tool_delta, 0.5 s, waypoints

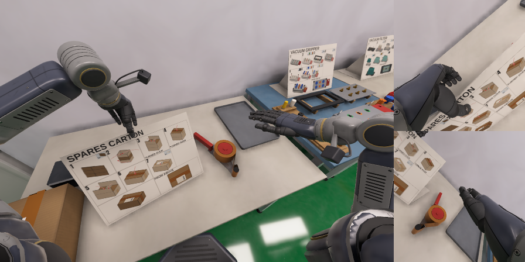R 249 367 301, -16 97 20, -60 -26 76, 30, tips 55 104 74, 27 143 97, 5 153 102, -17 145 98, -40 123 85. L -220 343 334, 9 97 -24, 33 -26 -91, 60, tips 15 -9 124, 21 -84 125, 4 -84 125, -12 -85 122, -27 -87 109. Base. Head -3 47. Camera 1381, 0 73 68, 100 0 0

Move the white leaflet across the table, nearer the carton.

R499500500500500500499t500500500i500500500m500499501r500500500l500500500 L469546458534499515501t500500500i500500501m500500500r500500500l500501500 B500500500
